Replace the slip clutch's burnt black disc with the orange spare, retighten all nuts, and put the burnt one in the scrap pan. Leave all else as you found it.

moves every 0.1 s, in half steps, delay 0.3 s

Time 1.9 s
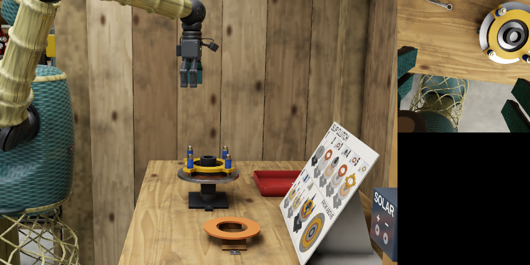C511 R496543665500600501486501401112e406469587

hold
R512518516500482500460
R523540533500464500460
R538566546500448500460
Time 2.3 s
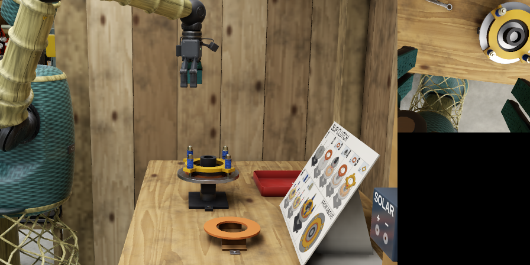C511 R496543665500600500486500401112e406469587

R542582554500440500460e584548514
R542590554500438500463e590556514
R542596554500436500500e588560521
R543596555502436499500e583562525
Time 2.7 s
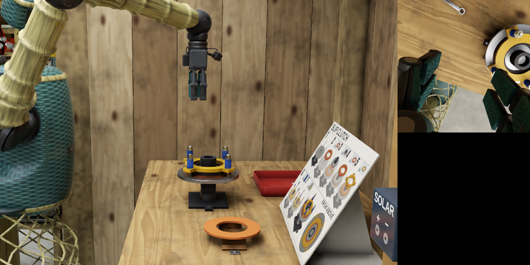C511 R502554672500600500515500401066e414473589

R540596555502438499500e579564526
R539596553502438499500e578566528
R541596552502440499500e575568530
R541596552502440499500e572570533
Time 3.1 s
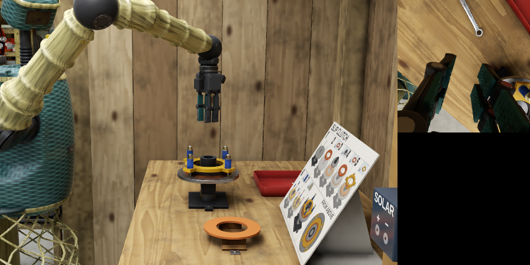C511 R511574684499600500559500419033e433486594

R539598551502440499500e567572537
R537596548502444499500e560572535
R533592543502450499500e554570535
R524574530500466497500e537552524
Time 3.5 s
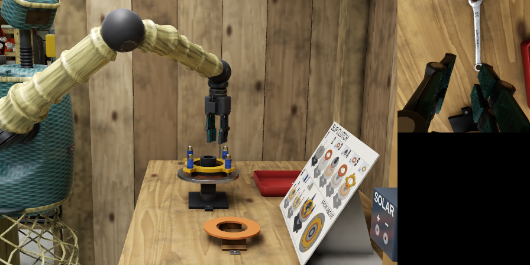C511 R520595695499600500588501452033e450501601

R512554516500482497500e522534513
R501526504
R500508500
hold
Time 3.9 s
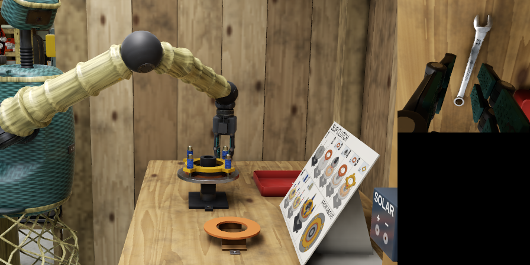C511 R526613702499600500598500482033e461515608

hold
R506518500
R510536499
R513546499500502500500
R513542499e514528504
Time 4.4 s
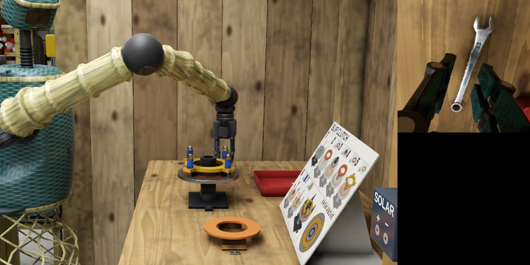C511 R526615703500600500599500483033e462517609

R507536499
R503530497
R500516500
R498512501
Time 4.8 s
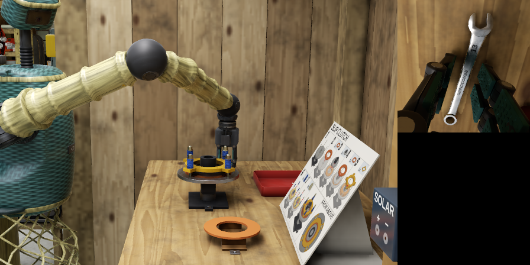C511 R528623703500600500598500482033e465521611

hold
hold
R498508501500500500490
R500504500500500500490
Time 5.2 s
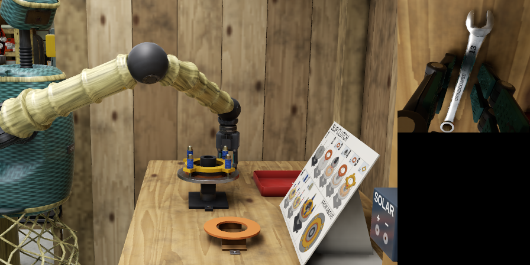C511 R529626702500600500598500482033e466523611

R498504501500500500490
R497504500500500500490
R498502501500500500490
R500502500500500500486
